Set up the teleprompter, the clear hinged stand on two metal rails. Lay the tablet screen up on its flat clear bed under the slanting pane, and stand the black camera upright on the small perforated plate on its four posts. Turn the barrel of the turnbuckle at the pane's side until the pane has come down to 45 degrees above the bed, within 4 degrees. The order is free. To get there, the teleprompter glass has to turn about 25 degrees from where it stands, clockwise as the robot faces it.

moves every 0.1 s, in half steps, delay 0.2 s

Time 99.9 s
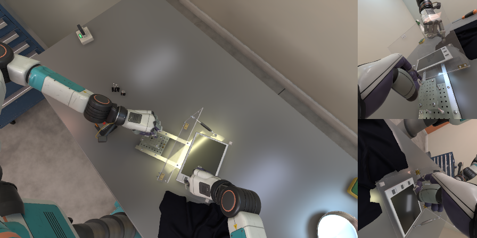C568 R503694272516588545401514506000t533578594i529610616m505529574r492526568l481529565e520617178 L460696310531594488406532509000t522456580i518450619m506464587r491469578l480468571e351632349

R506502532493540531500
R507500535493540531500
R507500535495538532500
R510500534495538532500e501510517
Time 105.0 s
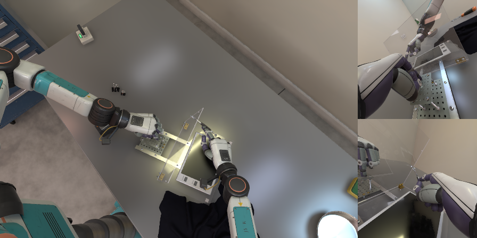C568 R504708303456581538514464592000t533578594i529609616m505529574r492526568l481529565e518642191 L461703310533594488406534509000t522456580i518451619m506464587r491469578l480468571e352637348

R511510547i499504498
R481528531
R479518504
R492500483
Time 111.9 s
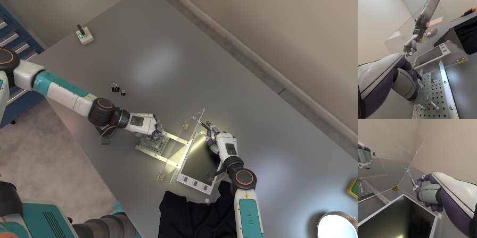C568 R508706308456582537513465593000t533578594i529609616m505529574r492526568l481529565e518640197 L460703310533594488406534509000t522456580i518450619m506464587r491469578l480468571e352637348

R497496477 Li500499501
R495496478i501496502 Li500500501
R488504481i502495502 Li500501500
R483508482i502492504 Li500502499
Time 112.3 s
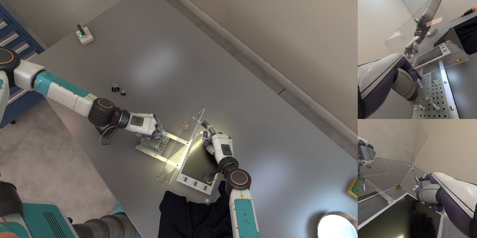C568 R506708307456582537514465593000t533578594i528616613m505529574r492526568l481529565e518642196 L461703310533594488406534509000t522456580i518450619m506464587r491469578l480468571e352637348

R490500475i503492504 Li500500499
R503488476i503488505 Li500500499
R527482509 Li500498500
R537488544i499500500 Li500503499
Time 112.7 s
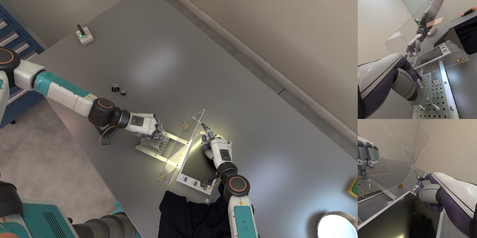C568 R504708304456582538514465592000t533578594i528617612m505529574r492526568l481529565e518641191 L461703310533594488406534509000t522456580i518451619m506464587r491469578l480468571e352637348

R509510547 Li501505499
R480528530 L497518501i501506498
R480518502 Li501506498
R492500483 Li501505498
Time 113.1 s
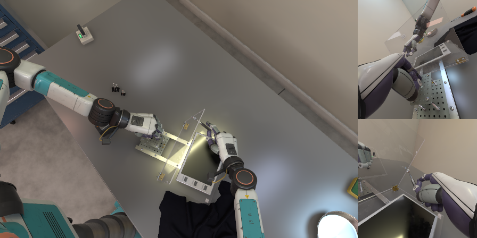C568 R508707309456582537513465593000t533578594i529609616m505529574r492526568l481529565e518640197 L461703310533594488406534509000t522456580i518451618m506464587r491469578l480468571e352637348

R495496478
R494498480 Li501506497
R488502481 Li501508496
R481506481i502494503 Li501507497
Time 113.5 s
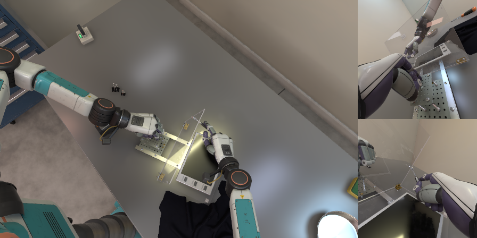C568 R506708308456582537514465593000t533578594i528614614m505529574r492526568l481529565e518641196 L461703310533594488406534509000t522456580i518452618m506464587r491469578l480468571e352637348

R489500477i503493503 Li502510496
R503488476i503491504 Li501507497
R525482508i501493503 Li502509496
R537488544i499499501 Li502511495
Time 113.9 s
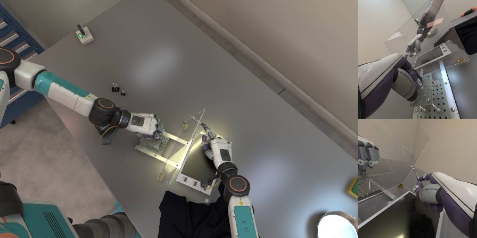C568 R504708303456582538514465593000t533578594i529614614m505529574r492526568l481529565e518641191 L461703310533594488406534509000t522456580i518453618m506464587r491469578l480468571e352637348

R509510547i499501500
R480526530 Li501511495
R479518504 Li501509496
R491500485
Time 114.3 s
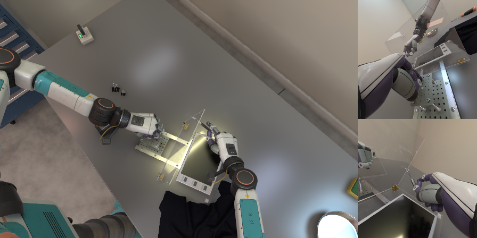C568 R509706307456582537513465593000t533578594i529609617m505529574r492526568l481529565e518640197 L461703310533594488406534509000t522456580i519454618m506464587r491469578l480468571e352637348

R495494478i501500500 Li502509495
R494498480i501497501
R487504483 Li502508496
R481508481i502493503 Li501506497
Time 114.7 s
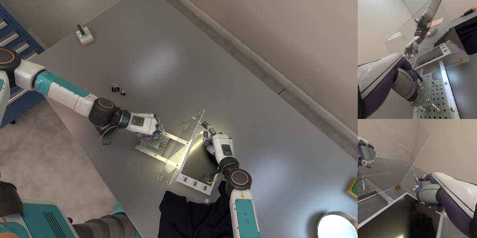C568 R506708307456582537514465593000t533578594i528615614m505529574r492526568l481529565e518641196 L461703310533594488406534509000t521456580i519455618m506464587r491469578l480468571e352637348

R490498475
R503486476i503491504
R526482511i501494502
R537488544i500499500
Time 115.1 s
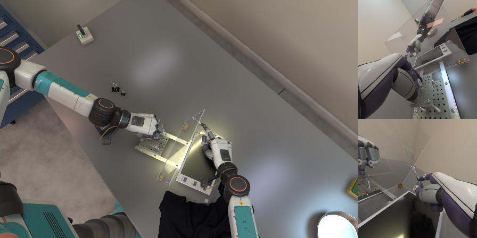C568 R504708303456582538514465593000t533578594i529613614m505529574r492526568l481529565e518641191 L461703310533594488406534509000t522456580i519456617m506464587r491469578l480468571e352637348

R510510546i499501500 Li501506497
R480528530
R478518505
R491500485 Li501506497
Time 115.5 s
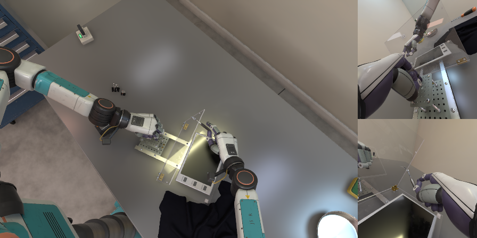C568 R509707308456582537513465593000t533578594i530609616m505529574r492526568l481529565e518640197 L461703310533594488406534509000t522456580i519456617m506464587r491469578l480468571e352637348

R497494477
R494496480i501498501
R487504483 Li501506497
R480508483i502494502
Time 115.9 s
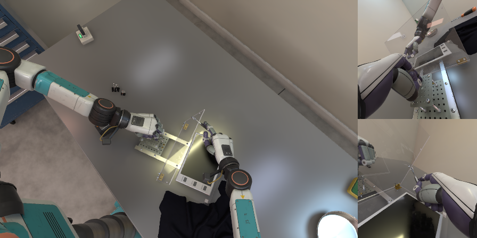C568 R506708307456582537514465593000t533578594i528614614m505529574r492526568l481529565e518641196 L461703310533594488406534509000t522456580i519456617m506464587r491469578l480468571e352637348

R489498477i502492503
R505486477i503491504 Li501507496
R527482509i501495502 Li500506497
R535488542i499500500 Li501507497
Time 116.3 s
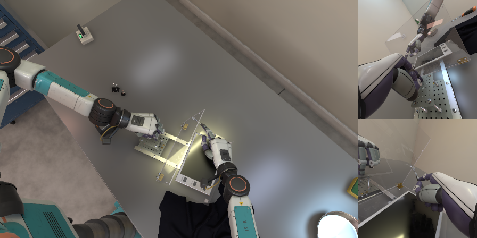C568 R504708304456582538514465593000t533578594i528616613m505529574r492526568l481529565e518641191 L461703310532594488406534509000t522456580i520458616m506464587r491469578l480468571e352637348

R509510547i499501500 Li501504498
R480528532 Li501504498
R481520505i500501500 Li502506496
R494500487 Li501505497
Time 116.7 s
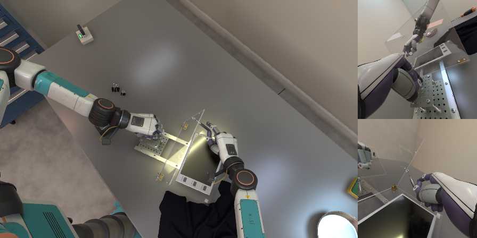C568 R509706307456582537513465593000t533578594i529609616m505529574r492526568l481529565e518640197 L461703310532594488406534509000t521456580i519459616m506464587r491469578l480468571e352637348

R500494488 Li500503498
R498498496 Li500501499
hold
Li500501500
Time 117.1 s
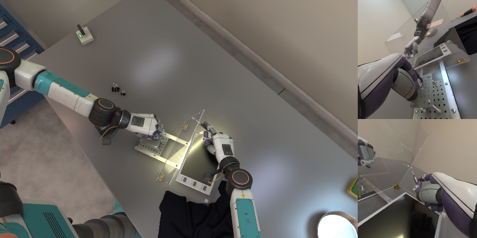C568 R506708308456582537513465593000t533578594i528612615m505529574r492526568l481529565e518641197 L461703310532594488406533509000t522456580i519459615m506464587r491469578l480468571e352637348

hold
R497500498 Li500502499
R494498491i502498501 Li500501499
R489498484i502497501
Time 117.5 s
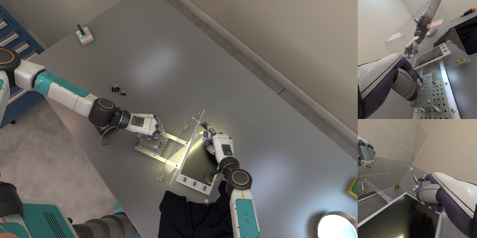C568 R506708308456582537514465593000t533578594i528612615m505529574r492526568l481529565e518641197 L461703310532594488406533509000t522456580i519458616m506464587r491469578l480468571e352637348

R483504482
R480508483i503495502
R489498477i504493503
R503486476
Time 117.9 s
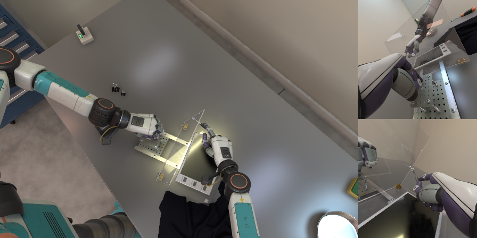C568 R505708305456582537514465593000t533578594i528616613m505529574r492526568l481529565e518641194 L461703310532594488406533509000t522456580i519458616m506464587r491469578l480468571e352637348

R527482509i500494502 Li500502499
R537488544i498499501 Li500503499
R510510548
R480528532 Li501504498
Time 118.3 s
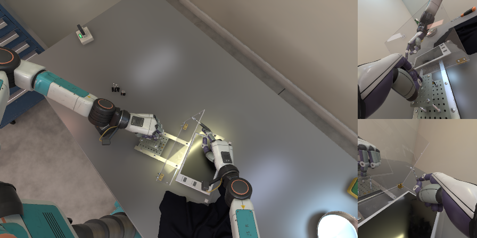C568 R506706302456582537514465593000t533578594i531609616m505529574r492526568l481529565e519639191 L461703310532594488406533509000t522456580i519457616m506464587r491469578l480468571e352637348

R477520503
R492500483 Li501503498
R496494479i501499500
R493498481i501497501
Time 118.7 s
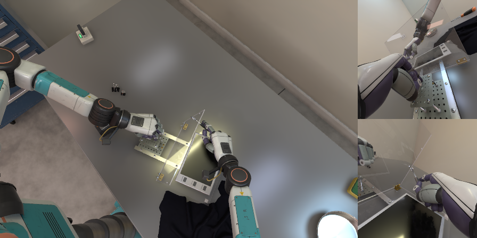C568 R505709309456582537513465593000t533578594i529610616m505529574r492526568l481529565e518641198 L461703310532594488406533509000t522456580i519458616m506464587r491469578l480468571e352637348

R485504482 Li500503499
R482506480i502494503
R490498475i503494503 Li500503499
R503488476 Li500502499
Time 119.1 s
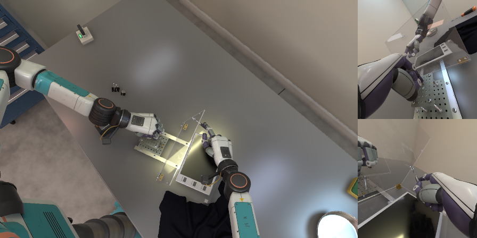C568 R505708305456582537514465593000t533578594i527617612m505529574r492526568l481529565e518641194 L461703310532594488406533509000t522456580i520460615m506464587r491469578l480468571e352637348

R527482509i501494502 Li500502499
R538488542i499498501 Li500501499
R509510547 Li501503499
R478526531 Li499500500
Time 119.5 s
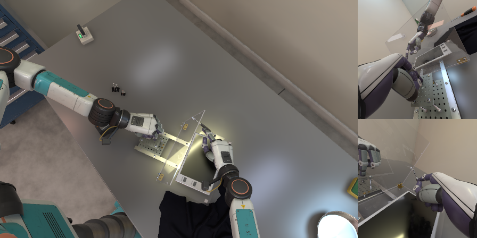C568 R505706301456582537514465593000t533578594i530611615m505529574r492526568l481529565e519639192 L461703310532594488406533509000t522456580i520460615m506464587r491469578l480468571e352637348

R479518504 Li501502500
R492502483 Li502503498
R497496477i501500500 Li501503499
R494498480 Li499500500
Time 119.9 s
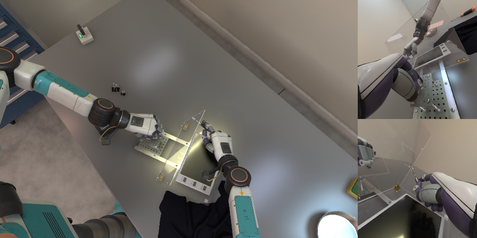C568 R505709309456582537513465593000t533578594i528611615m505529574r492526568l481529565e518641198 L461703310532594488406533509000t521456580i520461615m506464587r491469578l480468571e352637348

R485504482
R482508484i502495502 Li498497501
R490500478i503493503 Li497496501
R505488477 Li497495502
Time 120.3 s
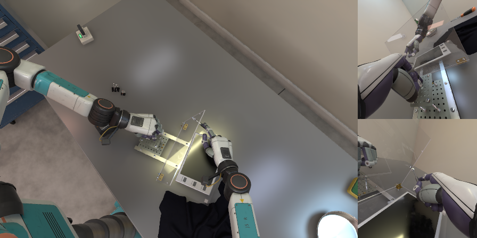C568 R505708305456582537514465593000t533578594i528616613m505529574r492526568l481529565e518640194 L461703310532594488406533509000t521457581i520461615m506464587r491469578l480468571e352637348

R529482511i501494502 Li496494502
R537488544i499498501 Li496494502
R510510548i499500500 Li496493502
R481528531 Li495492502
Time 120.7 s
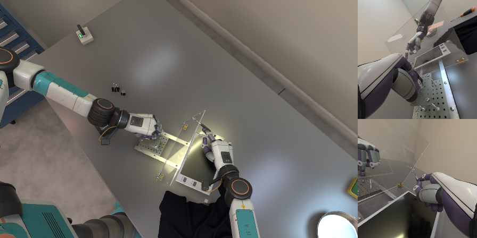C568 R505706301456582537514465593000t533578594i530611615m505529574r492526568l481529565e519639192 L460703310532594488406533509000t521457581i519459616m506464587r491469578l480468571e352637348

R479520504 Li495491503
R492502486 Li495491503
R497496477 Li494489503
R496498479i501497501 Li494488503
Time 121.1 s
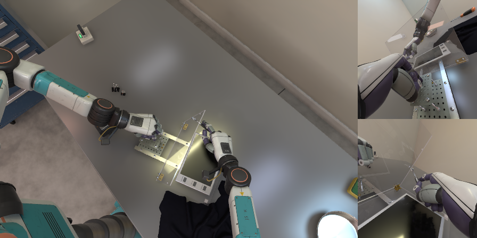C568 R505709309456582537513465593000t533578594i528611615m505529574r492526568l481529565e518641198 L460703310532594488406533509000t521457581i519459616m506464587r491469578l480468571e352637348

R488506481i502497502 Li493488503
R483510482i502496502 Li494490502
R490500478i503494503 Li494491502
R505488477 Li493488503
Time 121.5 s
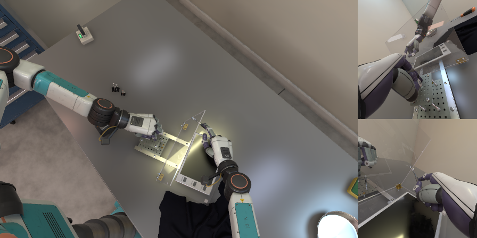C568 R505708305456582538514465593000t533578594i527617612m505529574r492526568l481529565e518640194 L460703310532594488406533509000t521456581i519456617m506464587r491469578l480468571e352637348

R527482509i501493503e503488507 Li492487503
R537488544i499498501
R510510548 Li494492502
R481528531 Li495495502
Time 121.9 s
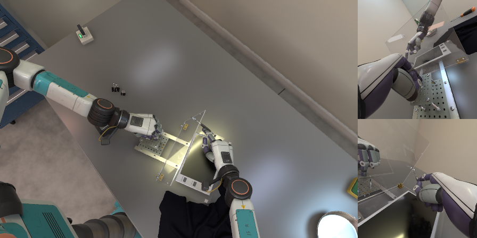C568 R506706302456582537514465593000t533578594i530610616m505529574r492526568l481529565e519639191 L460703310532594488406533509000t521456580i519454617m506464587r491469578l480468571e352637348

R479520504
R493502484 Li496497502
R496494479 Li496498501
R494496480 Li497499501
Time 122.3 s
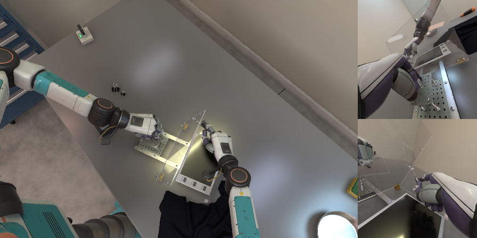C568 R505709309456582537513465593000t533578594i529611616m505529574r492526568l481529565e518642198 L460703310532594488406533509000t521456580i518453617m506464587r491469578l480468571e352637348

R488504481 Li498499501
R483510482 Li498500501
R491500476i502492504 Li499501500
R503488476i503491504 Li499502499
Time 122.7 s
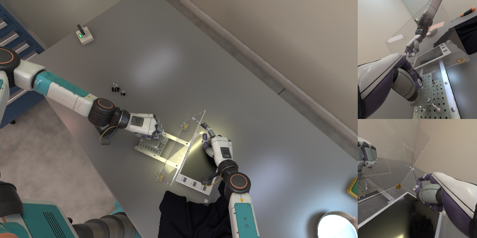C568 R505708305456582538514465593000t533578594i527617613m505529574r492526568l481529565e518641194 L461703310532594488406533509000t521456580i519455617m506464587r491469578l480468571e352637348

R527482509i501494502 Li499500499
R537488544i500499500
R509510547i499501500
R480528530i499502499 Li498500500
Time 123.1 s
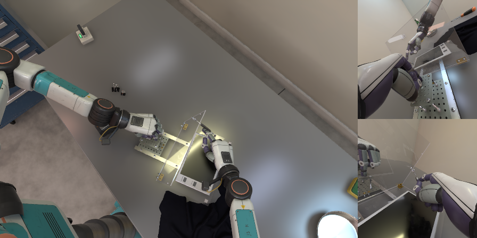C568 R505706301456582537514465593000t533578594i530609616m505529574r492526568l481529565e519639191 L461703310532594488406534509000t521456580i519456617m506464587r491469578l480468571e352637348

R479520504
R491500485
R496494479 Li499501500
R495496481i502498501 Li499502499
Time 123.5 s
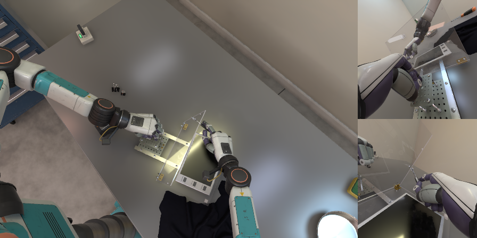C568 R505709309456582537513465593000t533578594i528611615m505529574r492526568l481529565e518642198 L461703310532594488406534509000t521456580i519456617m506464587r491469578l480468571e352637348

R488504481i502495503 Li500503499
R481508481
R489498477i502491504 Li500503499
R504488479i503493504
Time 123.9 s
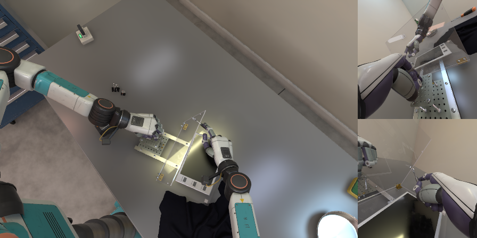C568 R505708305456582537514465593000t533578594i528616613m505529574r492526568l481529565e518641194 L461703310532594488406534509000t521456580i519456617m506464587r491469578l480468571e352637348

R527482509i501495502
R537488544i499500500
R509510547 Li500502499
R480528530
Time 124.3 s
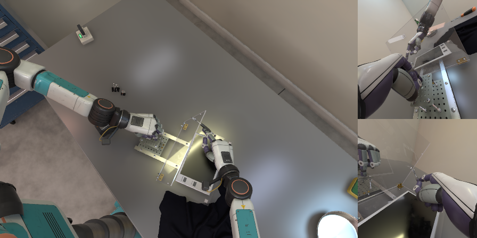C568 R506706302456582537514465593000t533578594i530610616m505529574r492526568l481529565e519639191 L461703310532594488406534509000t521456580i519456617m506464587r491469578l480468571e352637348

R481520505 Li499501499
R494500487 Li499501499
Ri501500500 Li499500500
R499498495 Li499500500
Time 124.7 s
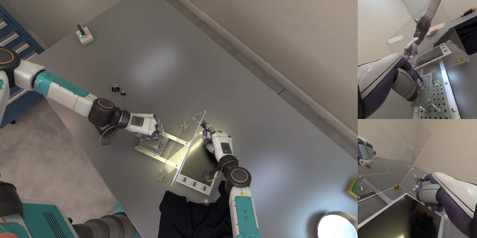C568 R506709309456582537513465593000t533578594i528611616m505529574r492526568l481529565e518642198 L461703310532594488406534509000t521456580i519456617m506464587r491469578l480468571e352637348

hold
hold
R496500491i502497501
R493500484
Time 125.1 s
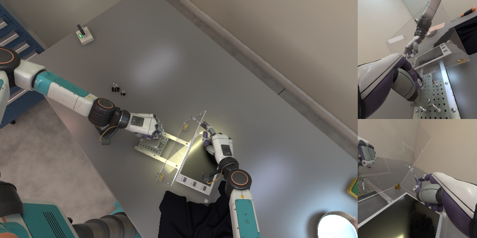C568 R506708307456582537514465593000t533578594i528613615m505529574r492526568l481529565e518641196 L461703310532594488406534509000t521456580i519456617m506464587r491469578l480468571e352637348

R487504483i502495502
R481508481i502493503
R490498475i503492503
R505488477i503488505
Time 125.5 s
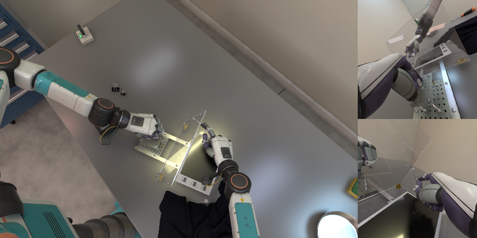C568 R505708305456582538514465593000t533578594i528617612m505529574r492526568l481529565e518641194 L461703310532594488406533509000t521456580i519456617m506464587r491469578l480468571e352637348

R528482512i500494502
R537488544i499500500
R509510547i499503499
R480528530
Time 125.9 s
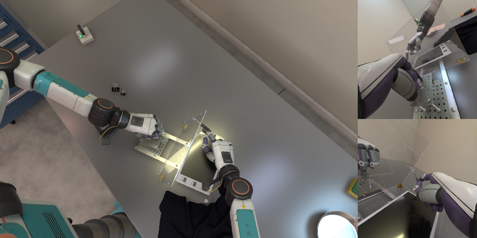C568 R507706302456582537514465593000t533578594i530607616m505529574r492526568l481529565e519639192 L461703310532594488406534509000t521456580i519456617m506464587r491469578l480468571e352637348

R479520504i499502500 Li499501500
R491500485
R496494479
R495496481 Li499500499
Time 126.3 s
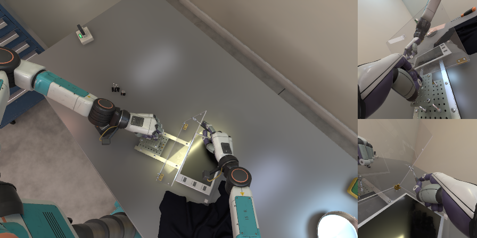C568 R506709309456582537513465593000t533578594i529611615m505529574r492526568l481529565e518641198 L461703310532594488406534509000t521456580i519456617m506464587r491469578l480468571e352637348

R488504481i502495502 Li498497500
R483508482i502493503 Li498499500
R491500476i502491504
R505488477i503490504 Li498498501
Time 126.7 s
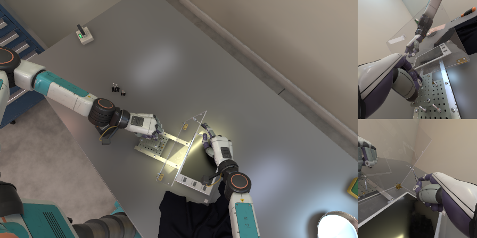C568 R505708305456582538514465593000t533578594i527617613m505529574r492526568l481529565e518640194 L461703310532594488406534509000t521456580i519456617m506464587r491469578l480468571e352637348

R526482511 Li499500500
R537488544i500501500
R509510547 Li499502499
R480528530i499502499
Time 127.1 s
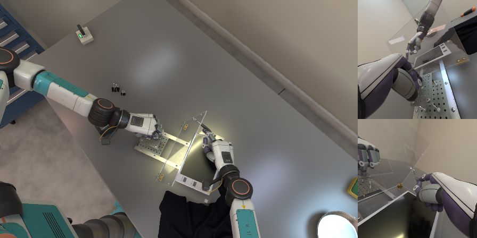C568 R507706302456582537514465593000t533578594i530608616m505529574r492526568l481529565e519639192 L461703310532594488406533509000t521456580i519455617m506464587r491469578l480468571e352637348

R479520504
R492500486 Li500502499
R496494479
R494498480i501498501 Li500502499
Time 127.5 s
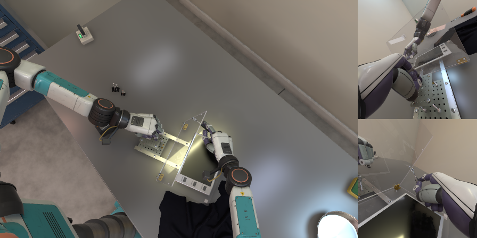C568 R506709309456582537513465593000t533578594i529611615m505529574r492526568l481529565e518641198 L461703310532594488406534509000t521456580i519456617m506464587r491469578l480468571e352637348

R488504481i502498501 Li500502499
R483508482i502494503 Li500503499
R490498478i502492504
R505486477i502490505
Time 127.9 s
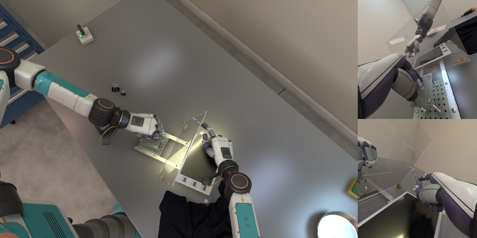C568 R505708305456582537514465593000t533578594i528616613m505529574r492526568l481529565e518640194 L461703310532594488406534509000t521456580i519457616m506464587r491469578l480468571e352637348

R525482508
R535490542i499500500
R510510548
R480526532 Li500502499
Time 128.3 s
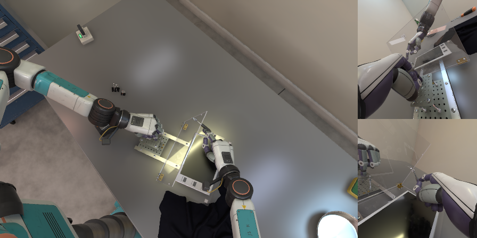C568 R507706302456582537514465593000t533578594i530608617m505529574r492526568l481529565e519638191 L461703310532594488406534509000t521456580i519456617m506464587r491469578l480468571e352637348

R479518504i500501499
R491502485 Li500501499
R497496477
R494496480i501498501
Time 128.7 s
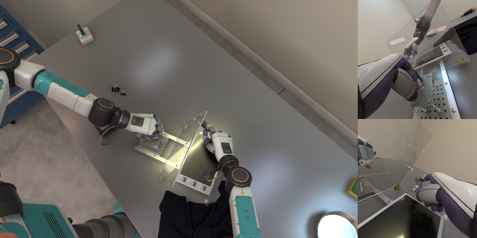C568 R506709309456582537513465593000t533578594i528610616m505529574r492526568l481529565e518641198 L461703310532594488406534509000t521456580i519457617m506464587r491469578l480468571e352637348

R487504483i502498501 Li499501500
R483508482
R490498478i503495503 Li500502499
R505486477i503493504
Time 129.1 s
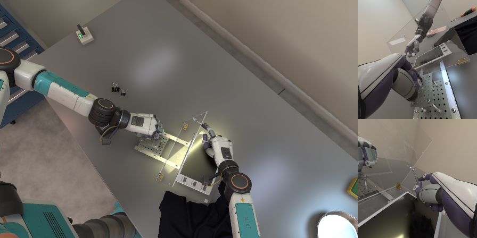C568 R505708305456582538514465593000t533578594i527616612m505529574r492526568l481529565e518640194 L461703310532594488406534509000t521456580i519457616m506464587r491469578l480468571e352637348

R527482509i501494503e502492508 Li499501499
R537488544i499498501e500500542
R509510547
R478528531
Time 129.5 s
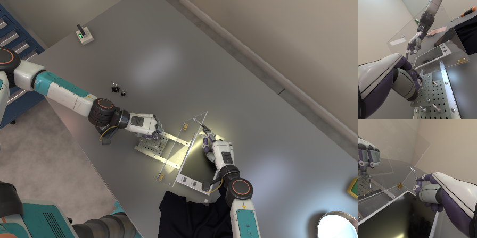C568 R507706302456582537514465593000t533578594i530611616m505529574r492526568l481529565e519639191 L461703310532594488406533509000t521456580i519456617m506464587r491469578l480468571e352637348

R479520504 Li500501500
R492500483 Li500502499
R496494479i501501500
R494496482i501499500
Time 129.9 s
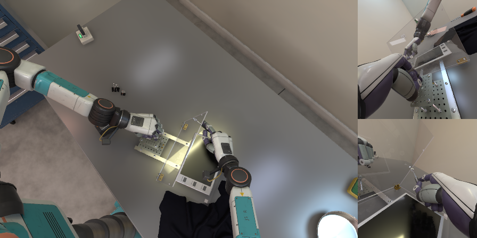C568 R506709309456582537513465593000t533578594i529612615m505529574r492526568l481529565e518642198 L461703310532594488406534509000t521456580i519456617m506464587r491469578l480468571e352637348

R487504483i502497501
R483508482i502495502
R491498476i502493503 Li500502499
R505486477i503491504 Li500502499
